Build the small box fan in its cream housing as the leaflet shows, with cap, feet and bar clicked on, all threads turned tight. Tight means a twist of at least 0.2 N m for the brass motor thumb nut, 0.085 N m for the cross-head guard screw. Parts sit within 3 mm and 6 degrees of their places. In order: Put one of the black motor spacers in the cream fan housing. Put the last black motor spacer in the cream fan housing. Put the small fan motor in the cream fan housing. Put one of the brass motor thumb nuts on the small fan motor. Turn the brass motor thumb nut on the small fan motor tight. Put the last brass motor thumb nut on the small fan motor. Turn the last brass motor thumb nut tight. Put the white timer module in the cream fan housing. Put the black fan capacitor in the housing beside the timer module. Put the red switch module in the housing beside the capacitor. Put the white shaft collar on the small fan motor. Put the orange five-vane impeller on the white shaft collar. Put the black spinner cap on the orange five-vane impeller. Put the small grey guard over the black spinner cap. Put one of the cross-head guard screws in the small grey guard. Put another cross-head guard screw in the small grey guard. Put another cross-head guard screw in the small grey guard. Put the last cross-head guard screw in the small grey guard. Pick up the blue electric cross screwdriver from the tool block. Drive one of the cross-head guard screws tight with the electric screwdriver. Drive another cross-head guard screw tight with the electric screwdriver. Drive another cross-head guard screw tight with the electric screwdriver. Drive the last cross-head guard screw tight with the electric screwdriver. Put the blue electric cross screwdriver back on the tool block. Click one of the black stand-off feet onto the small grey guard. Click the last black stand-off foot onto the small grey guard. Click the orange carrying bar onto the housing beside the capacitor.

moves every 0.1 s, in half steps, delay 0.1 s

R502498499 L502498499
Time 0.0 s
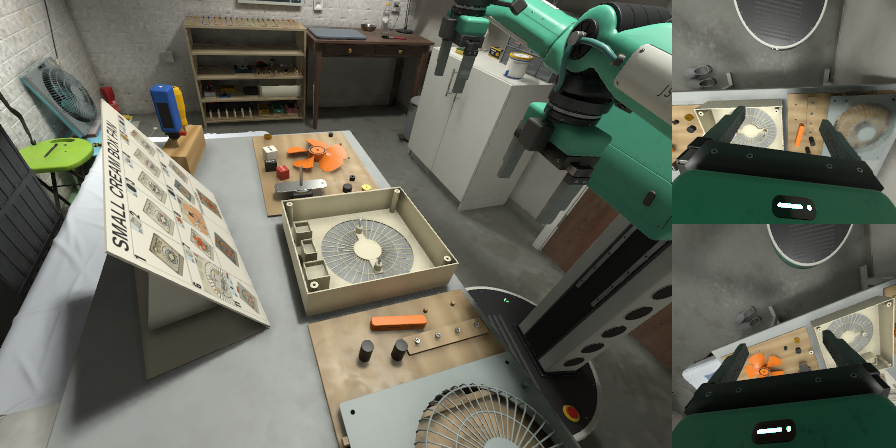C541 R567550436500600499507499400110e602510521 L580568351501600500507500400110e589523259

B501496503
B503487511
B507474523
B510462535
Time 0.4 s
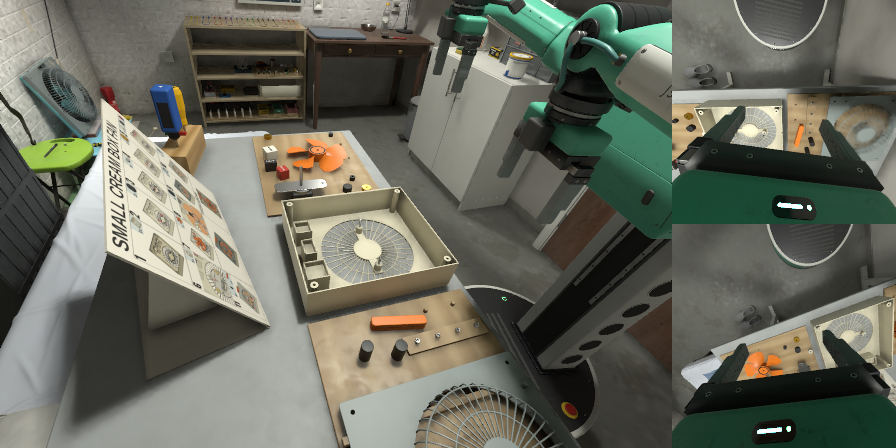C541 R564549436500600500510500401110e596510523 L579567351501600501510501401110e591523261

B514451544
B516444551
B518439555
B518437557
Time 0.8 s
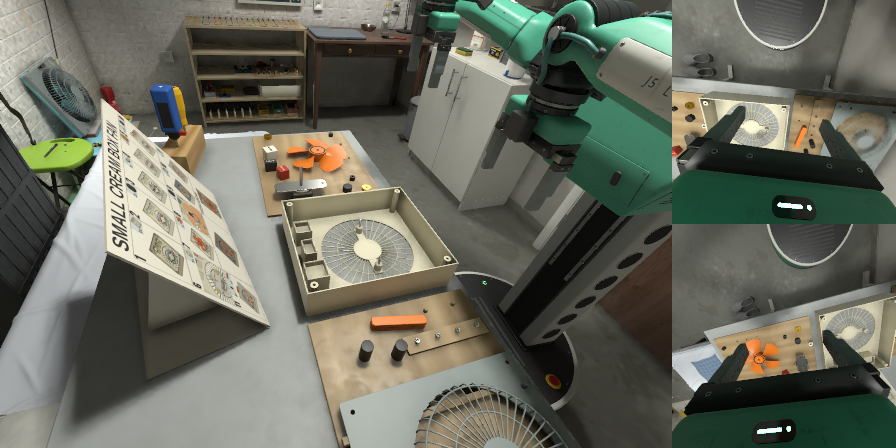C541 R548550442500600499524499403110e568510531 L575567360501600500524500403110e600523271

B519437557
B517441554
B515447548
B512456540
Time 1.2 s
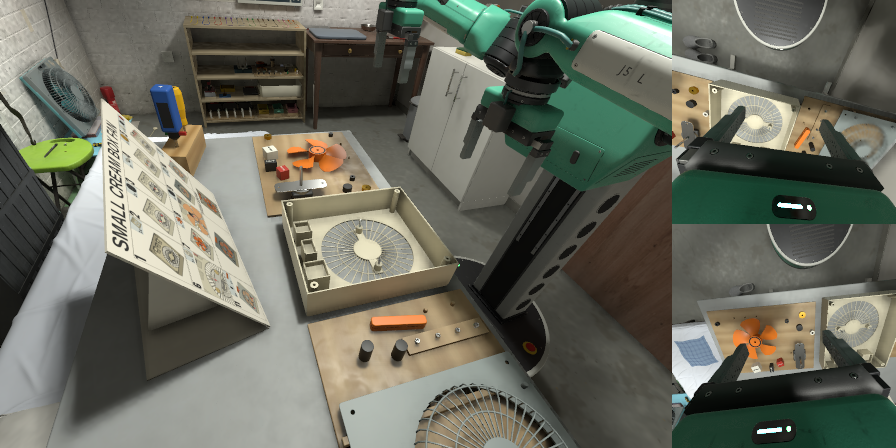C541 R530550445500600499539499408110e536510536 L570568368501600500539500408110e609523284

B509468530
B506480519
hold
hold
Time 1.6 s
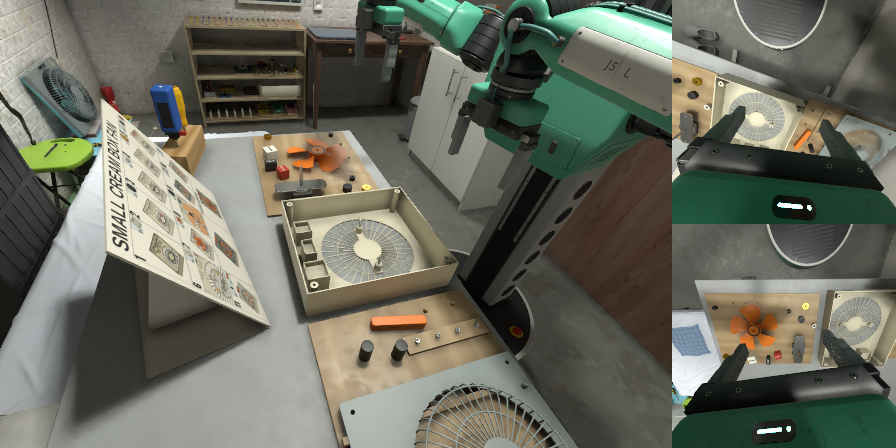C541 R523550444500600499545499411110e523510536 L568568370501600500545500411110e612523288

hold
hold
hold
hold
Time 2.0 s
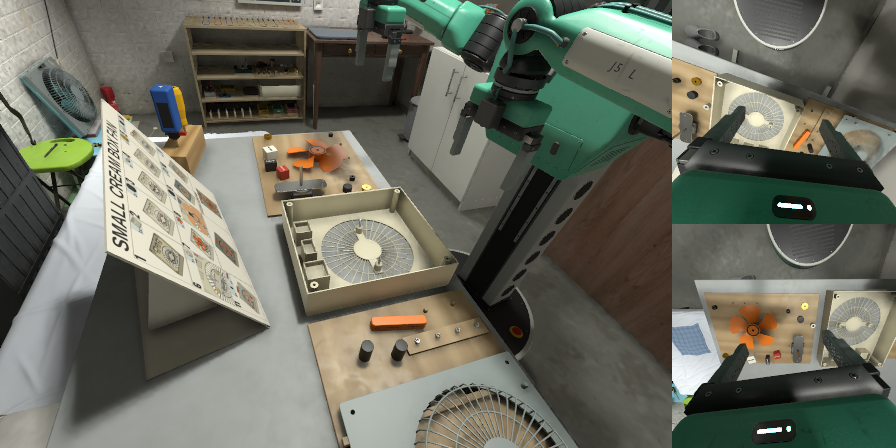C541 R524550444500600499545499410110e524510536 L568567370501600500545500410110e611523289

hold
hold
R496498523500504500460 L495498476500504500500
R487500548500508500460 L485498450500510500500
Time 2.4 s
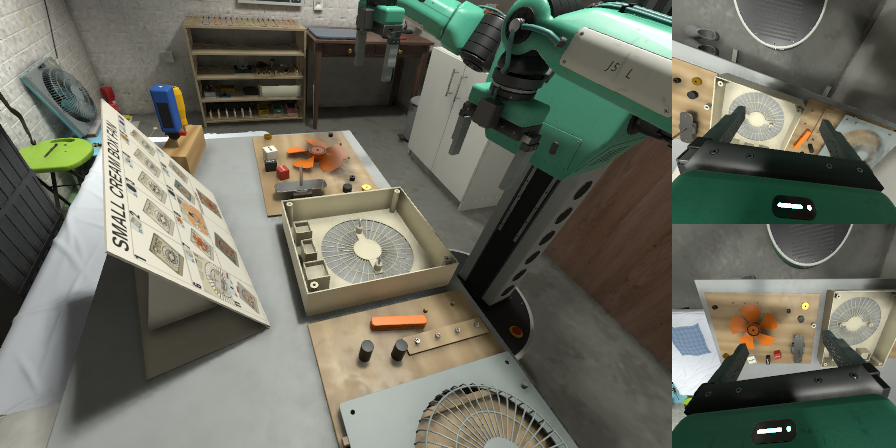C541 R523550445500600499544499410109e524511538 L568567369501600500544500410110e612523288

R477504578500512500460 L474500422500516500500
R472508597500514500460 L466500404500520500500
R469516607500516500461 L464500394498520501500
R467524606501516502500e563546576 L464500392498520501500
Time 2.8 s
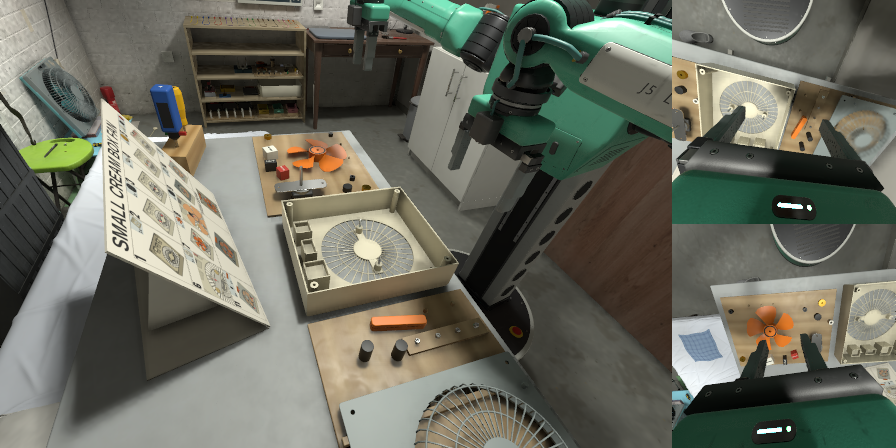C541 R517552464500600499535499406030e534520553 L560568350501600501532500405110e622528282

R468536603501516502500 L463502390498522501500
R470544598500516500500 L462502388500522500500
R473556595502518499500 L463502390500522500500
R474566588503518501500 L463502390498522501500e519500494
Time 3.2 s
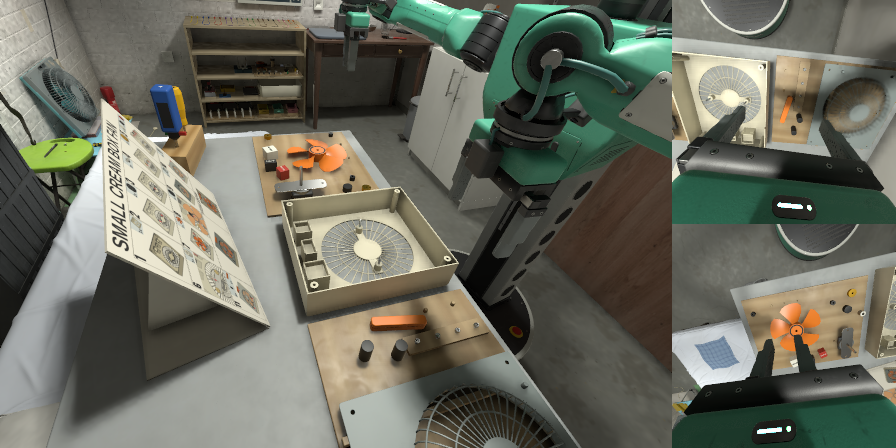C541 R511561485500600499523499403030e548531567 L552568328501600501517501401110e630531279

R478578575501516502500 L463504390498522501500
R481586566500516500500 L462504393498520501500
R485594553500516500500 L462506393499520503500
R488600546501516502500 L462508393499522503500
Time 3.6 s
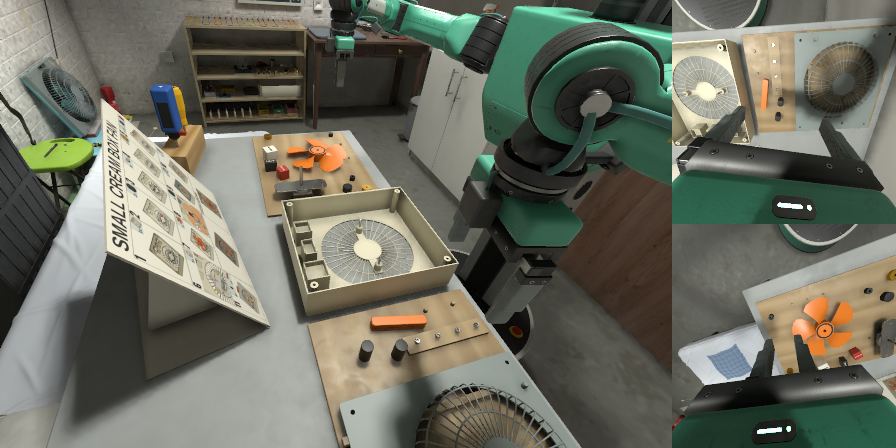C541 R506579499500600499511499401030e560540575 L544570305501600501501501400110e631531279

R492604535501516502500 L464510394498522501500
R495606526501516502500 L465512402498520501500
R498608518500516500500 L472516425498516501500e477500507
R500600511500516500500 L482518454498510501500
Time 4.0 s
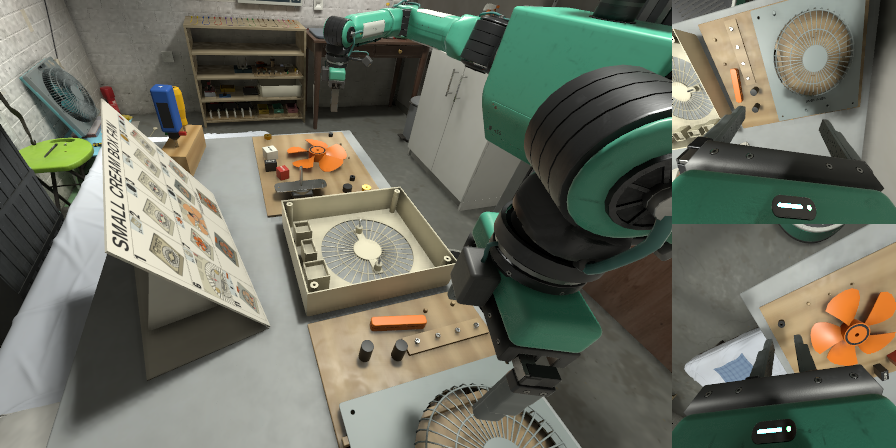C541 R504602505500600499500499400030e565541577 L536572285501600501487501401110e628532280

R502578506500512500500 L494512479
R503552503500508500500 L500504494
R503524501
hold
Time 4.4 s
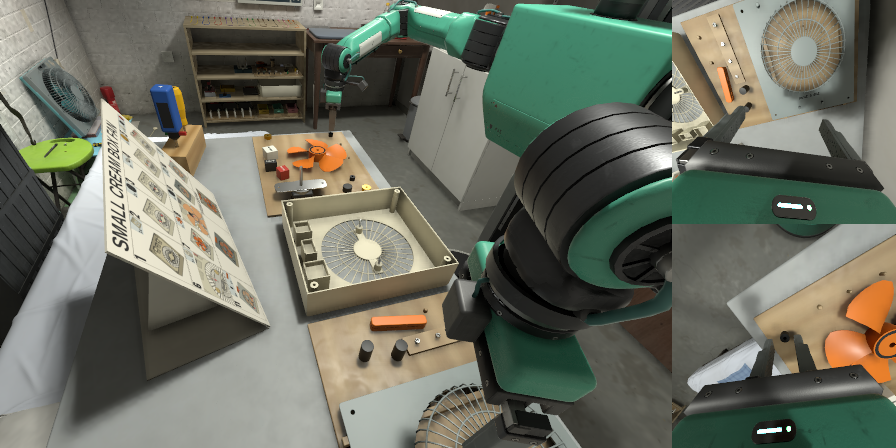C541 R504615506500600500493500400030e563540576 L535574283501600500485500401110e627533280

R502498499
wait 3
R502496499
R504494499 L504496500
hold
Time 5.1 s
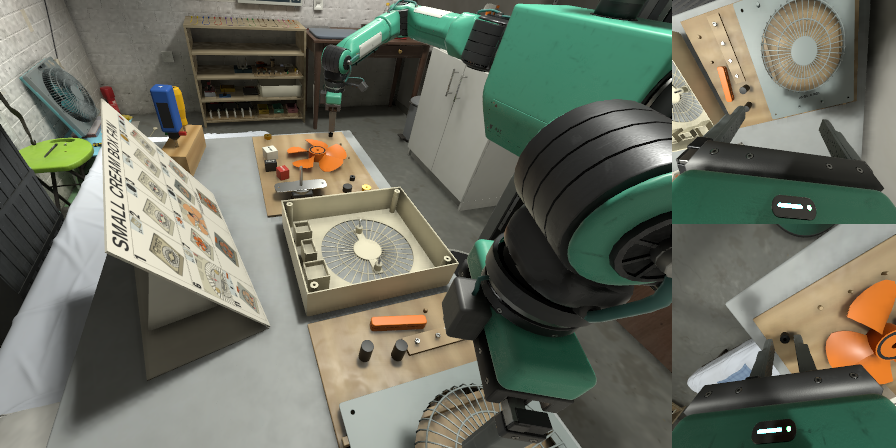C541 R504615506500600500493500400030e563540576 L535574283501600500486500401110e627532280

hold
hold
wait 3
R498514501
R494528500501502502500
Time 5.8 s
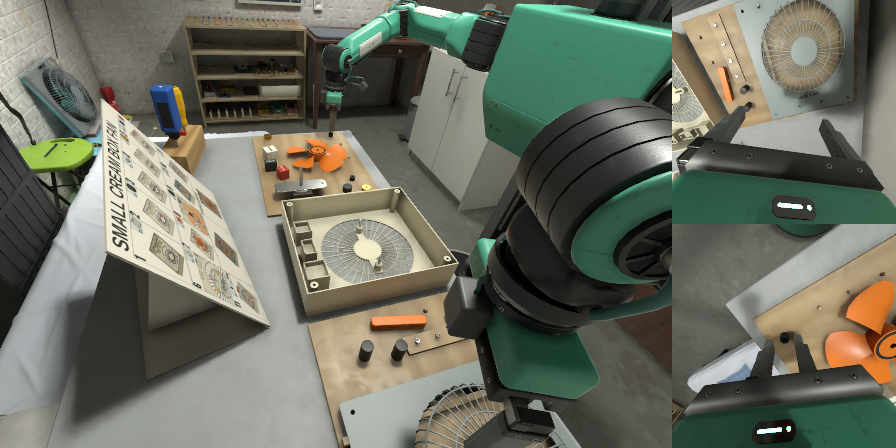C541 R504614506500600499493499400030e563540576 L535574283501600500486500401110e627532280

R494532500
R498528501
R502516499
hold
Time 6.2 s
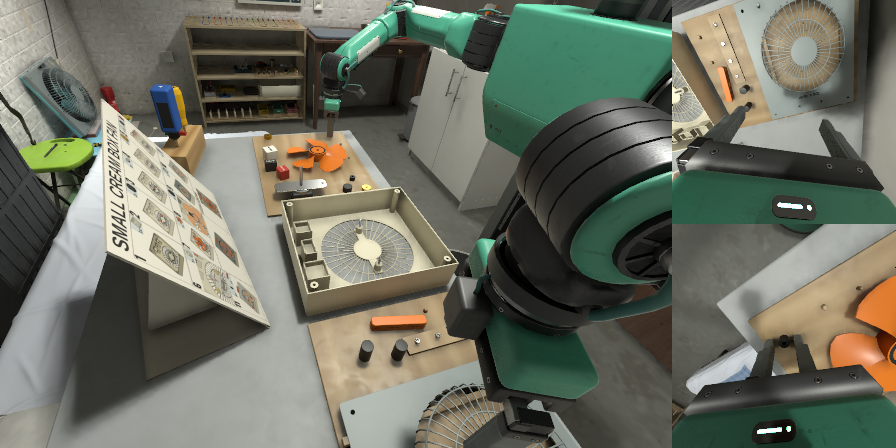C541 R503621506499600500492500400030e561540575 L535574283501600500486500401110e627532280

hold
R503498501498500501470
hold
R503498501500500500500
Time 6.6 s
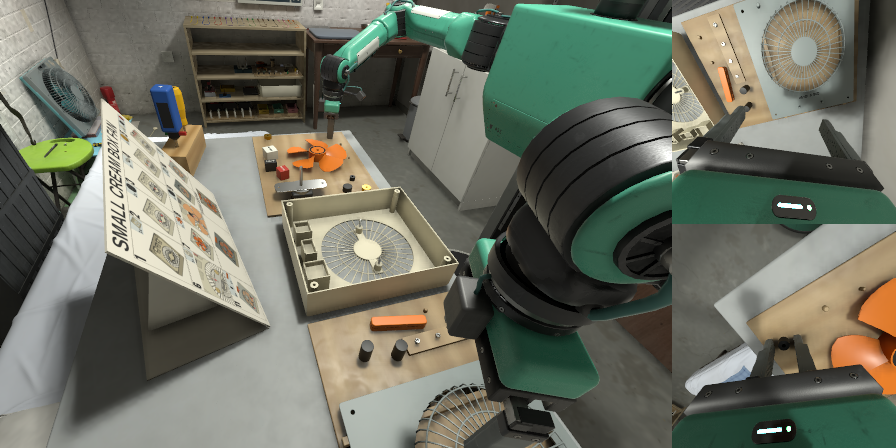C541 R503621506499600499492499400015e561540575 L535574283501600500486500401110e627532280

hold
hold
R502498499
hold
hold
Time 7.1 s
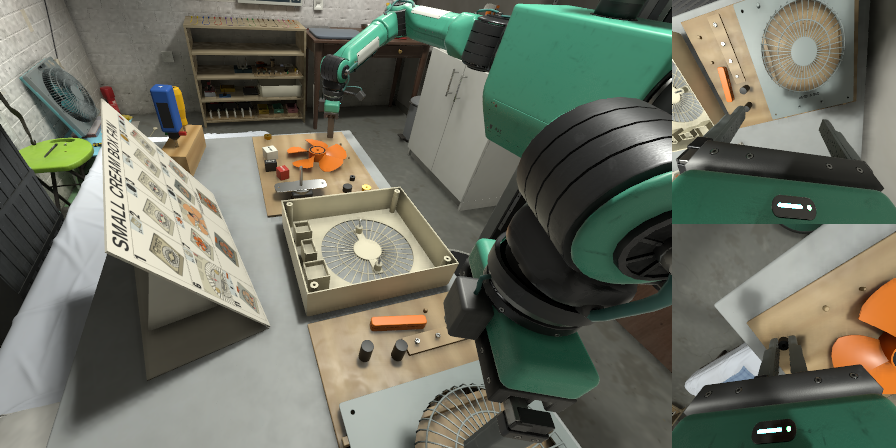C541 R503621506499600499492499400014e561540575 L535574283501600500486500401110e627532280

R502480499
R504458494
R507438474
R512430448
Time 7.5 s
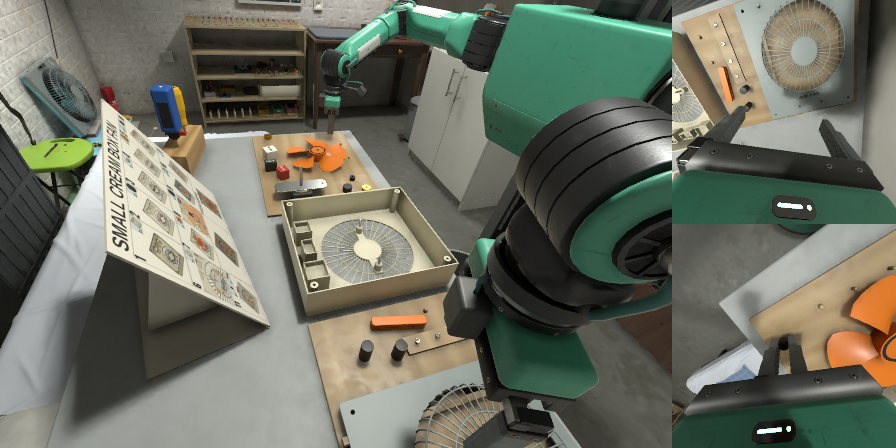C541 R503614504499600499492499400014e562540575 L535574283501600500486500401110e627532280

R516438421
R519450402
R522464392e417474447 L502500499e497500503
R523472390e411468434
